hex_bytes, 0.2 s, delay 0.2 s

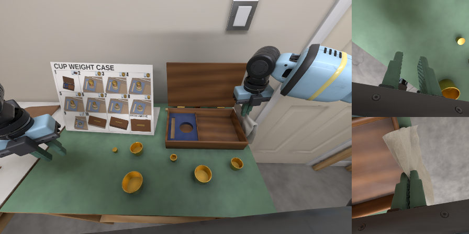R 282 362 364, 15 99 0, 99 -15 -2, 2. L -351 339 172, 0 100 0, 87 0 50, 25. Base. Camera 483, 0 73 69, 100 0 0

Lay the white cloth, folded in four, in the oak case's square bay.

8026C489771A80B7E6FFF800800800800800800C61800800800
